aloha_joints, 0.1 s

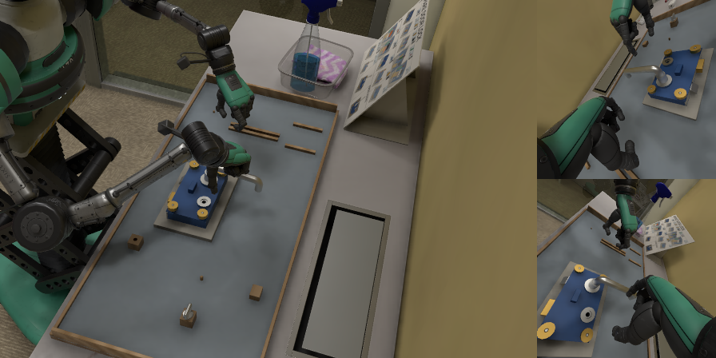R joints 48 25 -37 99 63 -83 -29, 499 -36 898, 2 -2 -100, 27 96 -1, 40, tips 15 11 125, 15 88 126, 6 44 74, -10 41 66, -22 39 59. L joints 18 56 -21 125 55 -66 6, 440 191 861, -1 0 -100, -81 58 1, 24, tips 16 -20 107, 17 -74 107, 6 -44 74, -10 -40 66, -22 -39 59. Torso joints 246. Base. Camera 766 -883 1838, -13 68 -72, 96 27 8
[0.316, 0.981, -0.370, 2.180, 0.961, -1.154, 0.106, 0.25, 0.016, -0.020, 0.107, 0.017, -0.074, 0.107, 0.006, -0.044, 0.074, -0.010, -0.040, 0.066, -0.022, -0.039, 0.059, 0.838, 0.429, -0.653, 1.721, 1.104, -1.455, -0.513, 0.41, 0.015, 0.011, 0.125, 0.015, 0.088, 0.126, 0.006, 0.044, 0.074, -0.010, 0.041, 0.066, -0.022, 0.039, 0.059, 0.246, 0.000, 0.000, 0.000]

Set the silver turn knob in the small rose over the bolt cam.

[0.315, 0.980, -0.371, 2.180, 0.957, -1.154, 0.110, 0.26, 0.016, -0.020, 0.107, 0.017, -0.074, 0.107, 0.006, -0.044, 0.074, -0.010, -0.040, 0.066, -0.021, -0.039, 0.059, 0.742, 0.548, -0.577, 1.825, 1.024, -1.409, -0.337, 0.27, 0.015, 0.020, 0.125, 0.015, 0.077, 0.126, 0.006, 0.044, 0.074, -0.010, 0.041, 0.065, -0.021, 0.039, 0.059, 0.246, 0.000, 0.000, 0.000]
